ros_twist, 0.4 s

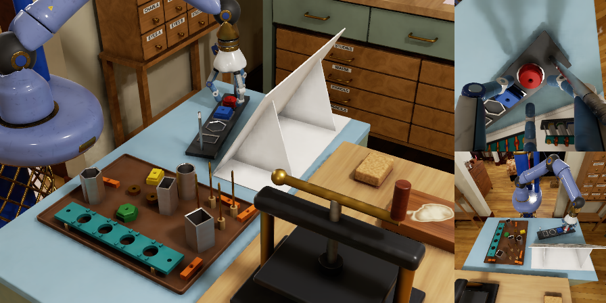R 432 416 849, 5 -3 -100, 85 52 3, 61, tips 0 -39 146, 34 20 146, -33 19 147. Base. Camera 1264 -802 1660, -48 68 -56, 83 56 -3

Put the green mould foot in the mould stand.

twist: {linear: {x: 0.006, y: -0.054, z: 0.205}, angular: {x: 0.01, y: 0.01, z: 0.03}}
gripper: {position: 0.054}
thumb: {thumb_x: 0.000, thumb_y: 0.009, thumb_z: 0.000}
index: {index_x: -0.005, index_y: -0.005, index_z: -0.001}
middle: {middle_x: 0.010, middle_y: -0.005, middle_z: -0.001}
cmd_vel: {linear: {x: 0.000, y: 0.000}, angular: {z: 0.000}}
